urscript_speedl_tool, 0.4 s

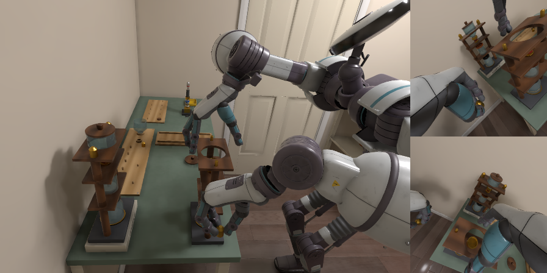R 56 360 611, 22 97 -8, -98 22 -1, 115, tips 21 -10 153, 34 125 155, 9 126 155. L 73 461 401, -1 100 -1, 99 0 -16, 9, tips 21 -41 153, 34 -69 155, 9 -71 154. Base. Camera 679, 4 49 87, 100 -8 0

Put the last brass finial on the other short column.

speedl(in_tool([-0.066, 0.017, -0.181, -0.04, -0.02, -0.04]), a=5) # right
rq_move(23) # right
set_thumb([0.000, 0.015, -0.001]) # right
set_index([0.000, -0.005, -0.001]) # right
set_middle([0.000, -0.007, -0.002]) # right
speedl(in_tool([0.117, -0.027, -0.151, 0.00, 0.00, -0.18]), a=5) # left
rq_move(255) # left
set_thumb([0.002, -0.004, -0.002]) # left
set_index([0.000, 0.000, 0.000]) # left
set_middle([0.000, 0.000, 0.000]) # left
set_base([0.000, 0.000, 0.000])
